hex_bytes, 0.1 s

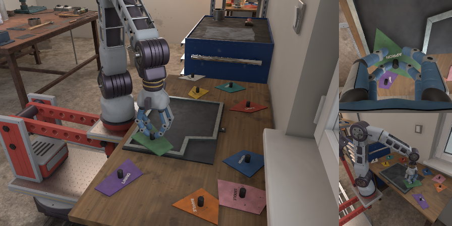R -49 477 710, 0 100 0, 95 1 -31, 29, tips 18 -23 147, 18 23 147, -18 14 145, -18 -14 145. Base. Camera 1352, 0 50 86, 100 0 0

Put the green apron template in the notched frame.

87D7B580480C7FD9CAC46800800800800800800800800800800800800800800800
